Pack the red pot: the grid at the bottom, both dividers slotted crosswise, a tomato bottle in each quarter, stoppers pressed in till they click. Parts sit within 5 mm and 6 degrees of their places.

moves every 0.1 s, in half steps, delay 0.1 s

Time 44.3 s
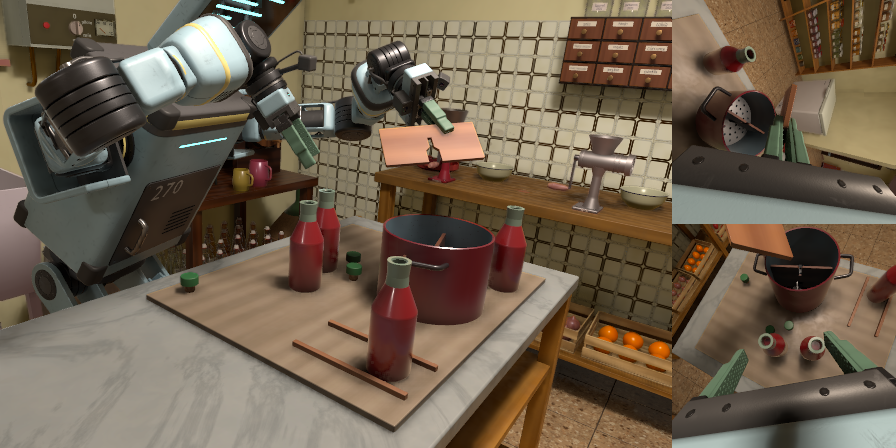C518 R492543473558581500500500400105e427519406 L550530477547553430495422438005e510535584

B496485463
B495479449
R496500493 L493498493 B495477444
B495479449
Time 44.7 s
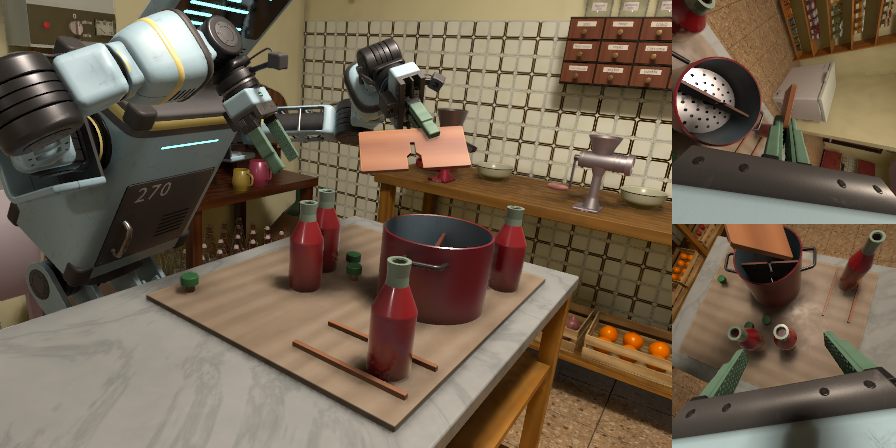C518 R480543455558581493488500401105e411519399 L538530453538553425488422439005e511535567

B496484461
L504498507498500501500 B498492480
B500495488
B500491479
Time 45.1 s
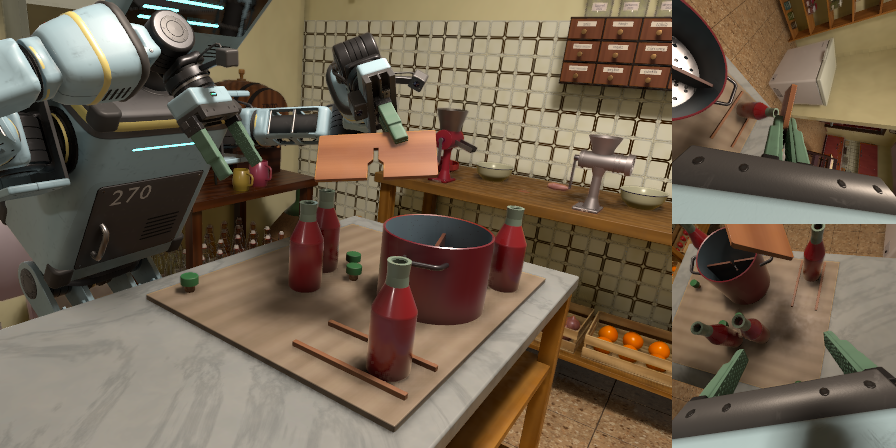C518 R467543441557581487479500402105e390519391 L524529433531553421482422440005e509535546

B500484461
B499478448
B499476444
B499479450
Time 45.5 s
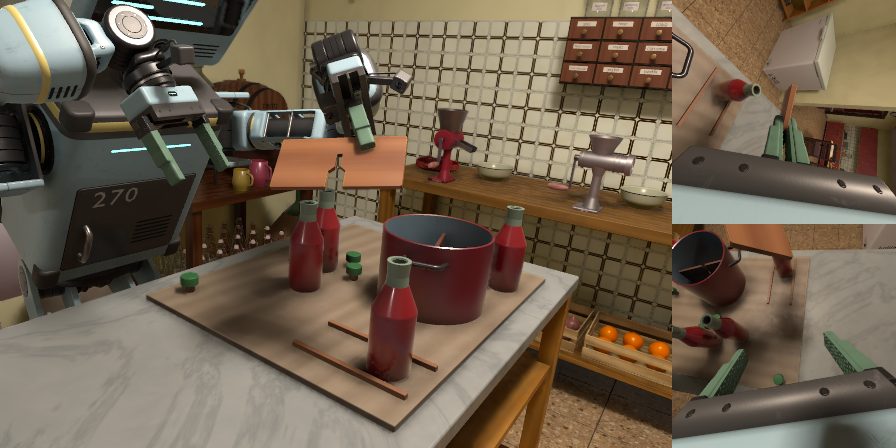C518 R452543425555581480467500406105e373519386 L508530410521553418475422443005e507535528

B500485464
B500493484
hold
hold
